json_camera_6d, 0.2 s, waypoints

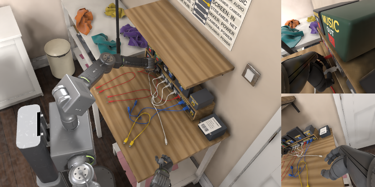R 94 308 1297, -42 -34 84, 87 11 48, 23, tips 12 22 105, 20 57 105, 5 57 106, -8 34 56, -18 33 50. L 93 -151 1871, 42 54 73, 47 56 -68, 2, tips 15 -28 90, 17 -47 92, 5 -38 52, -9 -36 47, -18 -35 43. Base. Camera 1395, 4 -62 -78
{"right": {"position": [0.094, 0.308, 1.297], "rotation": [0.253, -0.935, -0.249, 0.871, 0.108, 0.478], "gripper": 0.023, "thumb": [0.012, 0.022, 0.105], "index": [0.020, 0.057, 0.105], "middle": [0.005, 0.057, 0.106], "ring": [-0.008, 0.034, 0.056], "little": [-0.018, 0.033, 0.050]}, "left": {"position": [0.093, -0.151, 1.871], "rotation": [0.776, -0.630, 0.015, 0.469, 0.561, -0.682], "gripper": 0.002, "thumb": [0.015, -0.028, 0.090], "index": [0.017, -0.047, 0.092], "middle": [0.005, -0.038, 0.052], "ring": [-0.009, -0.036, 0.047], "little": [-0.018, -0.035, 0.043]}, "base": [0.000, 0.000, 0.000]}

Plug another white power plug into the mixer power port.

{"right": {"position": [0.094, 0.308, 1.298], "rotation": [0.256, -0.934, -0.249, 0.873, 0.113, 0.474], "gripper": 0.023, "thumb": [0.012, 0.022, 0.105], "index": [0.020, 0.056, 0.105], "middle": [0.005, 0.057, 0.106], "ring": [-0.008, 0.034, 0.055], "little": [-0.018, 0.033, 0.050]}, "left": {"position": [0.095, -0.151, 1.871], "rotation": [0.778, -0.628, 0.013, 0.466, 0.564, -0.682], "gripper": 0.000, "thumb": [0.016, -0.040, 0.084], "index": [0.018, -0.034, 0.083], "middle": [0.005, -0.038, 0.053], "ring": [-0.009, -0.036, 0.047], "little": [-0.018, -0.034, 0.043]}, "base": [0.000, 0.000, -0.001]}
